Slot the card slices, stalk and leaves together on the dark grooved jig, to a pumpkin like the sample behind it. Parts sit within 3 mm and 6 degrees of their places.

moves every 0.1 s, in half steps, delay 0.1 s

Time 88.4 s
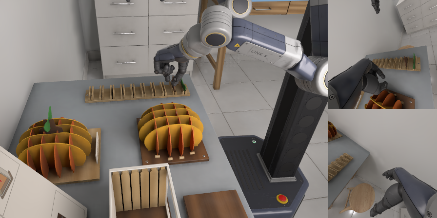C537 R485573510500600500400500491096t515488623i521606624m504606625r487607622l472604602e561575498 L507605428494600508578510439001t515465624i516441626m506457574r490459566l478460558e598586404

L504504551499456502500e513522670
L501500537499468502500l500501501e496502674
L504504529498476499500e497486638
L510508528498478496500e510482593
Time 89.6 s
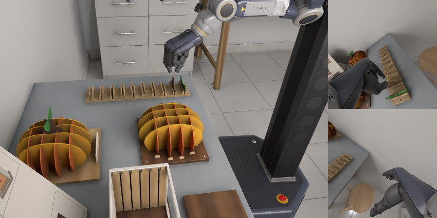C537 R485573510500600500400500491096t515488623i521606624m504606625r487607622l472604602e562575498 L510614457492600499596508526001t515465624i516441626m506457574r490459566l478461560e614569483

L502548501e492490512
L503530499500500500500
L503514499
hold
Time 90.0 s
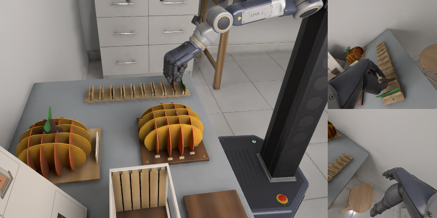C537 R484573510500600500400500491096t515488623i521606624m504606625r487607622l472604602e561575498 L510624458493600498596508529001t515465624i516441626m506457574r490459566l478461560e613565487

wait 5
L501498498
hold
hold
Lt500498500i500503500
L503500499t500495500i500506500
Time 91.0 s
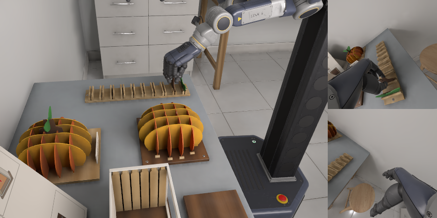C537 R485573510500600500400500491096t515488623i521606624m504606625r487607622l472604602e561575498 L510624457493600498596508528001t515465624i516441626m506457574r490459566l478461560e613566487

Li501506500
Lt501495500i501506499
hold
Lt501496498i501505498m500500499r500500499l501500499
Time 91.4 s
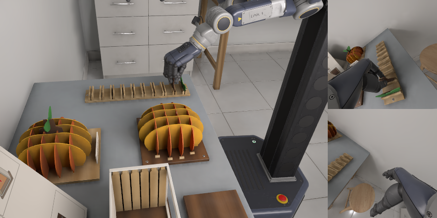C537 R485573510500600500400500491096t515488623i521606624m504606625r487607622l472604602e561575498 L510624457492600498596508528000t515461625i516446626m506457574r490459566l478461560e613566487

Lt501493497i501507497m500500497r500500497l501500497
hold
Lt501493498i501507498m500500497r500500497l501500497
L502486501m500500497r500500497l501500497
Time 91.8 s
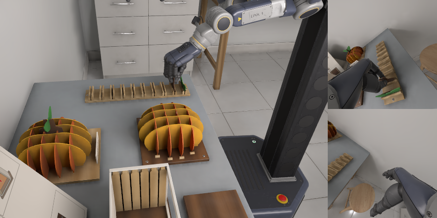C537 R485573510500600500400500491096t515488623i521606624m504606625r487607622l472604602e561575498 L510624457492600498596508528000t515460624i517447625m506457572r490460564l479461557e613566487

L503470499m500500497
L501450498m500500497r500500497l500499498
L501432498
L500422478500512500500m500500497r500499497l500499499
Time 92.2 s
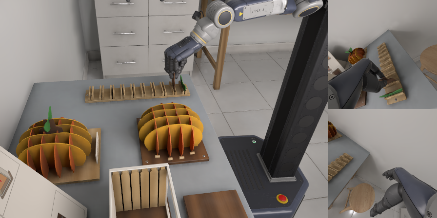C537 R485573510500600500400500491096t515488623i521606624m504606625r487607622l472604602e561575498 L510617457492600498596508528000t515460624i517448626m506457568r490460561l479461554e613564488

L499420456500530500500
L498440438501546498500m500499498l500499499
L497466426503556499500
L497482426502556501500m500499499r499499499l500499499e421572406
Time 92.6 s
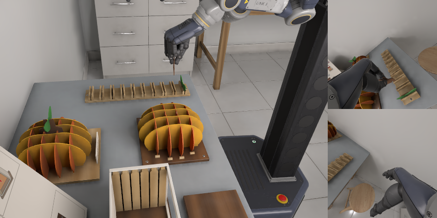C537 R485573510500600500400500491096t515488623i521606624m504606625r487607622l472604602e561575498 L510602449493600500599507509000t515460624i517448626m506456565r490459558l479460553e606572482

L497488433501550503500e435560396
L502498446499540502500e473562361
L515516467499524497500e530556330
L517520482501512496500e557534314
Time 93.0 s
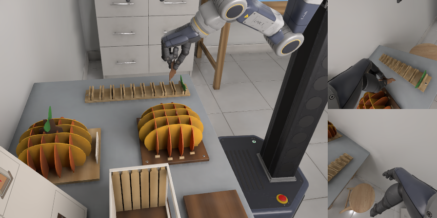C537 R484573510500600500400500491096t515488623i521606624m504606625r487607622l472604602e562575498 L509599435492600502595508471000t515460624i517448626m506455564r490458557l478459552e594588457

L506502487502508501500e541504318
L493486488503506502500e513480313
L483476493502508504500e491476356
L491486492501508503500e491484438
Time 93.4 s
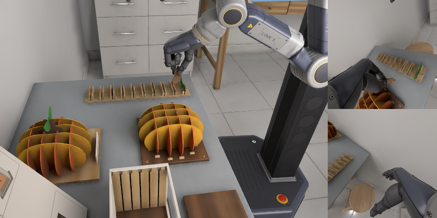C537 R485573510500600500400500491096t515488623i521606624m504606625r487607622l472604602e562575498 L510600432494600503593507464000t515460624i517448626m506455564r490458557l478459552e603590417

L500496493502506501500
L501498491502506501500
L501498491499508502500
L502498489499508502500
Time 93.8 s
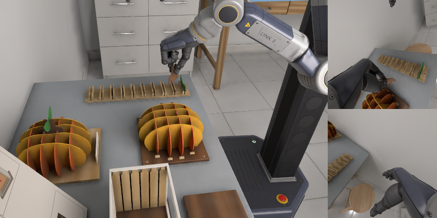C537 R484573510500600500400500491096t515488623i521606624m504606625r487607622l472604602e562575498 L509599430493600504591508459000t515460624i517448626m506455564r490458557l478459552e601587407

L501498491500506500500
L501498491500506500500
L503498492500508500500
L501498491500508500500
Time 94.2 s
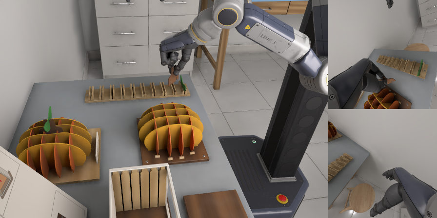C537 R485573510500600500400500491096t515488623i521606624m504606625r487607622l472604602e562575498 L509599428493600504588508454000t515460624i517448626m506455564r490458557l478459552e601586404

L501498491500506500500
L501498491500508500500
L502496472500522500500
L501494445500544500500
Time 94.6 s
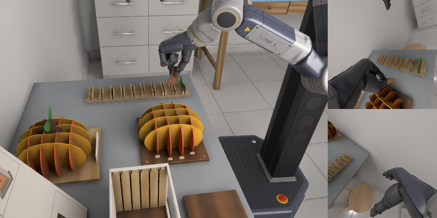C537 R485573510500600500400500491096t515488623i521606624m504606625r487607622l472604602e562575498 L509598425494600505585508448000t515460624i517448626m506455564r490458557l478459552e600585401

L498492424500556500500
L497490418500560500500
L498494421500560500500
L498502428502556501500
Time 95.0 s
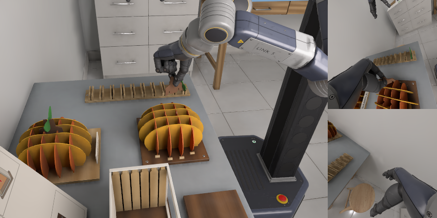C537 R485573510500600500400500491096t515488623i521606624m504606625r487607622l472604602e562575498 L508597410496600506559507420000t515460624i517448626m506455564r490458557l478459552e595574384

L499510448501542503500
L501520474499524502500
L504520491
L503510499
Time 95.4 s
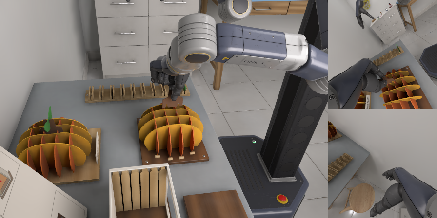C537 R484573510500600500400500491096t515488623i521606624m504606625r487607622l472604602e562575498 L508600398498600508531508405000t515460624i517448626m506455564r490458557l478459552e587567377

hold
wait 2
L502498501
hold
hold
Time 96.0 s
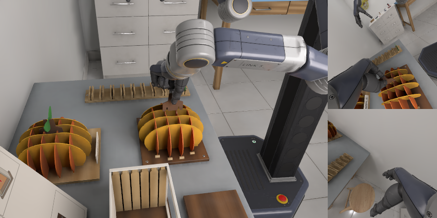C537 R485573510500600500400500491096t515488623i521606624m504606625r487607622l472604602e562575498 L508601398498600507531508405000t515460624i517448626m506455564r490458557l478459552e587567377

L502498504
hold
hold
L502498501500502500500
L502500501502504501500
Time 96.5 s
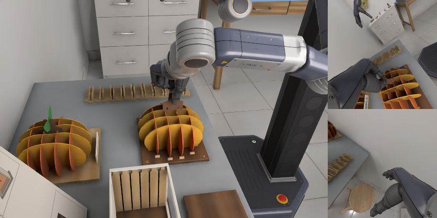C537 R485573510500600500400500491096t515488623i521606624m504606625r487607622l472604602e562575498 L508601398498600507531508405000t515460624i517448626m506455564r490458557l478459552e587567377

L502502501
L502504501503502499500
L502506501e498496496
L501508503e501498498
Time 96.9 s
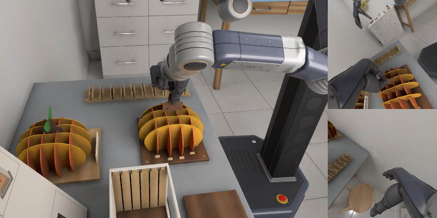C537 R485573510500600500400500491096t515488623i521606624m504606625r487607622l472604602e562575498 L508602398498600509529509405000t515460624i517448626m506455564r490458557l478459552e586567378

L503512502e502502501
L503514502
L502514501
L501514503
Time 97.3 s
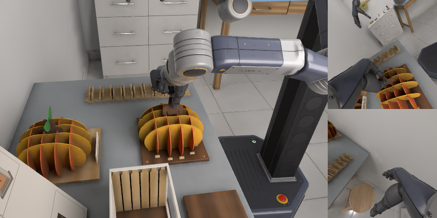C537 R485573510500600500400500491096t515488623i521606624m504606625r487607622l472604602e561575498 L508605398498600509528510405000t515460624i517448626m506455564r490458557l478459552e587567378

L502512504
L503512502
L502510501
hold
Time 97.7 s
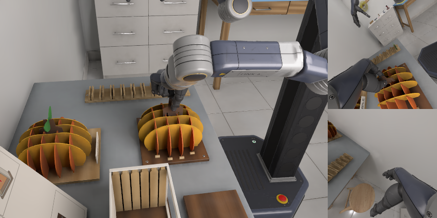C537 R485573510500600500400500491096t515488623i521606624m504606625r487607622l472604602e561575498 L508607398498600510528510405000t515460624i517447626m506455564r490458557l478459552e587568378

hold
L502498501
L502494501
L500496500
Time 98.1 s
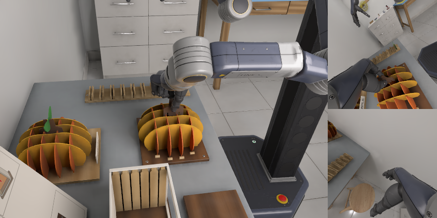C537 R485573510500600500400500491096t515488623i521606624m504606625r487607622l472604602e561575498 L508607398498600509528510405000t515460624i517447626m506455564r490458557l478459552e587568378

L497496501
L497496501
L497498501
hold
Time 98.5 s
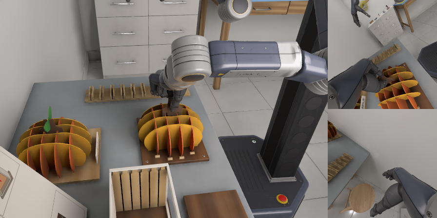C537 R484573510500600500400500491096t515488623i521606624m504606625r487607622l472604602e561575498 L507607398498600509528509405000t515460624i517447626m506455564r490458557l478459552e586568378

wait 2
L501498503
hold
L501500503
L501504503
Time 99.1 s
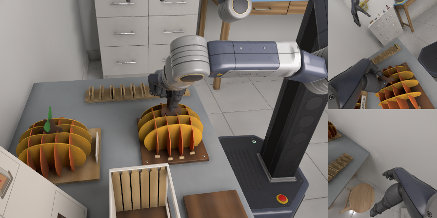C537 R485573510500600500400500491096t515488623i521606624m504606625r487607622l472604602e561575498 L507607398498600509528510405000t515460624i517447626m506455564r490458557l478459552e586568378

L501506503
L502508501
L503508502
L503508502
